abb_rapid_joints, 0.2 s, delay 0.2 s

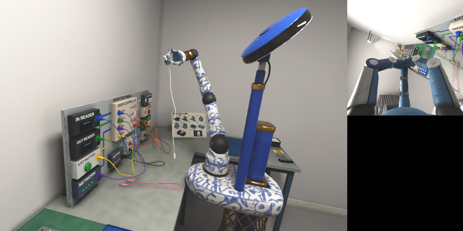R joints 72 53 146 55 152 -85 -19, 422 -24 714, 48 84 -25, -14 -21 -97, 0, tips 0 -9 131, 8 1 134, -8 1 134. Torso joints 578. Base. Camera 137 1055 663, 19 -95 -24, -97 -22 8
MoveAbsJ [72.3,52.8,145.7,55.4,151.6,-85.1,-19.3], vmax, fine, tool0;
g_MoveTo 0.5;
Set_thumb [0.0,-8.7,130.9];
Set_index [8.3,0.6,134.3];
Set_middle [-7.7,1.0,134.3];
Set_torso [577.8];
Set_base [0.0,0.0,0.0];

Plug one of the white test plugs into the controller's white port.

g_MoveTo 12.6;
Set_thumb [0.0,4.2,121.3];
Set_index [-16.7,-10.3,110.3];
Set_middle [17.3,-10.0,110.0];
Set_base [0.2,0.0,0.0];
